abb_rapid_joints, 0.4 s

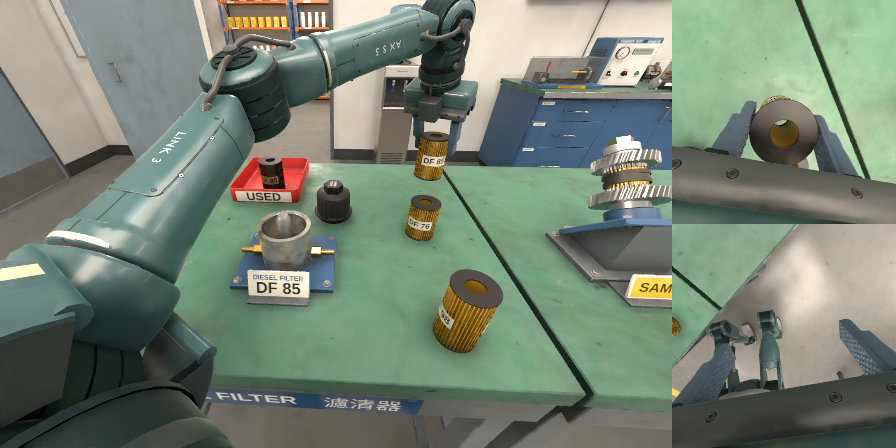R joints -15 135 41 95 -45 101 -148, 377 -298 251, 0 0 -100, 0 -100 0, 110. L joints 112 21 -97 53 -83 85 -154, 650 170 158, 33 -4 -94, -11 -99 1, 57. Torso joints 246. Base. Head 34 36. Camera 102 48 340, 67 45 -59, 55 -83 0
T_ROB_R: MoveAbsJ [-14.8,134.7,40.7,95.2,-44.6,101.2,-147.9], vmax, fine, tool0;
T_ROB_R: g_MoveTo 110.0;
T_ROB_L: MoveAbsJ [111.9,20.9,-96.6,53.2,-82.7,85.4,-153.9], vmax, fine, tool0;
T_ROB_L: g_MoveTo 57.2;
Set_torso [246.0];
Set_base [0.0,0.0,0.0];
Set_head [33.6,36.1];

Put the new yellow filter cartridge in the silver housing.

T_ROB_L: MoveAbsJ [117.9,38.1,-94.4,79.6,-81.0,89.7,-146.3], vmax, fine, tool0;
T_ROB_L: g_MoveTo 47.4;
Set_head [33.5,36.1];
